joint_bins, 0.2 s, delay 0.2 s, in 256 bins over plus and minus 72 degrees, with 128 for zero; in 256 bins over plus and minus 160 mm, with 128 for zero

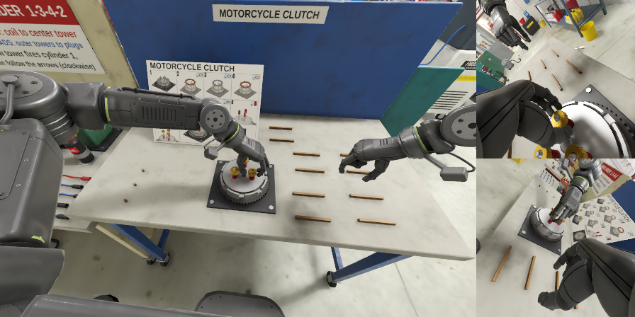R joints 111 79 -107 118 116 -59 -37, 425 -251 152, 0 0 -100, 34 94 0, 27, tips 13 12 105, 12 66 105, 5 37 62, -8 34 55, -18 33 50. L joints 103 33 -110 106 115 -40 -31, 450 2 98, 0 -1 -100, 1 100 -1, 28, tips 17 -21 104, 20 -61 105, 3 -60 105, -8 -34 50, -19 -33 45. Torso joints 690. Base. Camera 132 7 508, 66 7 -75, 10 -99 0

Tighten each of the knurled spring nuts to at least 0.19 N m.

128 128 128 128 128 128 128 85 128 128 128 128 128 128 128 128 128 128 128 128 128 128 128 140 126 114 136 113 143 162 94 127 128 128 128 128 128 128 128 128 128 128 128 128 127 129 129 128 128 128
